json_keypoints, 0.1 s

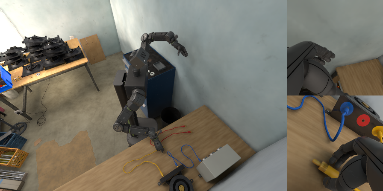R 270 -431 13, 18 2 -98, 47 -88 7, 26, tips 13 20 104, 20 59 105, 5 59 105, -8 33 55, -18 33 50. L 443 227 560, 20 -82 -54, -83 -43 35, 81, tips 13 10 103, 18 -89 104, 3 -89 105, -11 -90 102, -24 -88 86. Base. Camera 250 -856 1296, -12 63 -77, 99 9 -8
{"right": {"points": [248.2, -433.0, 131.2, 259.3, -410.7, 11.6, 280.8, -451.4, 14.9], "thumb": [12.8, 20.3, 104.0], "index": [20.0, 59.0, 105.4], "middle": [5.1, 59.0, 104.8], "ring": [-8.3, 33.4, 55.4], "little": [-18.3, 33.0, 50.2]}, "left": {"points": [418.6, 325.6, 624.0, 400.9, 205.4, 577.6, 484.2, 249.0, 541.9], "thumb": [12.7, 10.3, 103.3], "index": [17.8, -89.0, 104.3], "middle": [3.3, -89.5, 105.3], "ring": [-10.6, -90.1, 102.1], "little": [-23.6, -87.9, 85.7]}, "base": [0.0, 0.0, 0.000]}

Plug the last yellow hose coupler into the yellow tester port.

{"right": {"points": [248.3, -433.1, 129.8, 259.1, -410.2, 10.1, 281.1, -451.8, 13.4], "thumb": [12.7, 18.5, 105.0], "index": [20.0, 58.6, 105.2], "middle": [5.1, 58.4, 104.9], "ring": [-8.4, 33.3, 55.3], "little": [-18.1, 33.2, 50.1]}, "left": {"points": [418.7, 325.5, 624.0, 401.0, 205.3, 577.4, 484.3, 248.9, 541.8]}}
